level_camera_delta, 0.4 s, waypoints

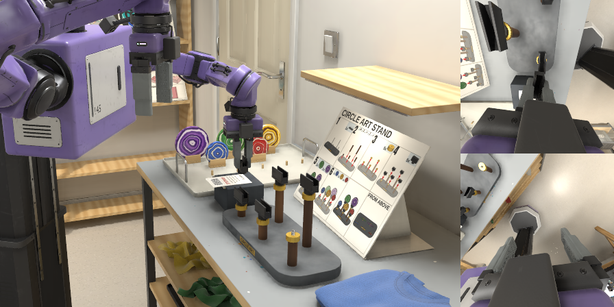R -134 236 1047, 0 100 0, -23 0 -97, 94. L 32 499 1499, -1 100 0, -98 -1 -20, 18. Base. Camera 665, 0 30 95, 100 0 0

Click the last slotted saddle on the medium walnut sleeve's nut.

R500500500500500500500 L556490343500489499482 B500500500
